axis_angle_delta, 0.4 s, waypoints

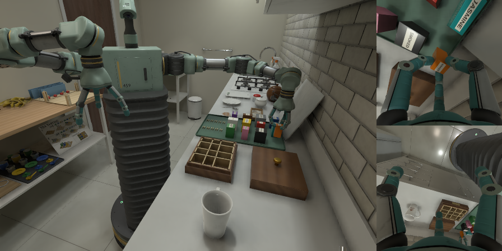R 423 -121 283, 0 0 -100, -70 71 0, 142, tips 0 -82 146, 71 41 146, -71 41 146. L 372 678 112, 0 0 -100, -44 90 0, 27, tips 0 22 146, 18 -10 146, -18 -11 146. Base. Camera 1082 -7 533, -86 25 -44, 27 96 1

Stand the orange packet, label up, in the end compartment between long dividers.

right position: 0.0 0.0 0.0; gripper: 14.2; thumb: 0.0 0.0 0.0; index: 0.0 0.0 0.0; middle: 0.0 0.0 0.0
left position: -0.6 -7.9 4.9; rotation: -0.35 0.92 0.20 0.1; gripper: 1.2; thumb: 0.0 -0.9 -0.4; index: -1.0 0.7 -0.5; middle: 1.1 0.7 -0.5
base: 0.0 0.0 0.0
